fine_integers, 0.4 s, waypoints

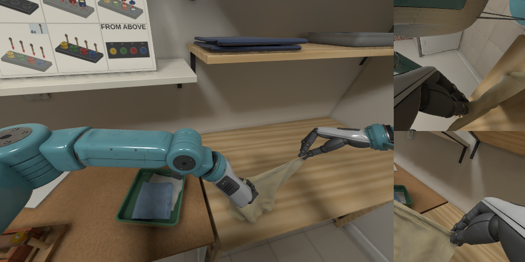R 365 -414 276, 5 38 -92, 95 27 17, 0, tips 15 45 125, 22 52 126, 2 46 125. L 330 -188 245, 43 -64 -64, 90 38 22, 0, tips 13 -42 125, 21 -50 126, 3 -50 125. Base. Head -12 38. Camera 161 -18 594, 77 -16 -62, -21 -98 0
36541,-41409,27556,-17177,-23472,-5178,0,1466,4505,12502,2187,5214,12623,242,4636,12500,32973,-18796,24525,13611,18446,-3629,0,1320,-4237,12512,2137,-5039,12569,334,-5038,12543,0,0,0,-2092,6642

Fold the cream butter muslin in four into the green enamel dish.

40373,-40964,26469,-17051,-23483,-4816,0,1862,7825,10889,1796,2846,11432,461,3765,11964,36707,-18162,23989,13399,18616,-3799,0,1942,-7553,10938,1866,-2817,11494,481,-3960,11933,2,20,0,-2118,6643
